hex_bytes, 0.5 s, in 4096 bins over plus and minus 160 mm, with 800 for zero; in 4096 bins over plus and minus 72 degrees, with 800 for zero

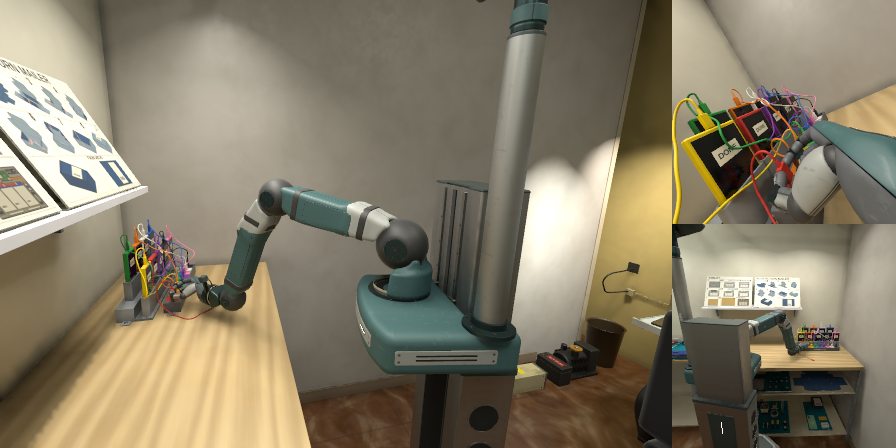R -523 443 988, -96 23 -19, -22 -15 96, 3, tips 18 34 106, 18 60 107, 6 45 63. Base. Camera 501, 1 20 98, 100 -3 0

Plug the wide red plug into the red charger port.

7EA7DF809800800800FFF7F37E780C800800800800800800800800800
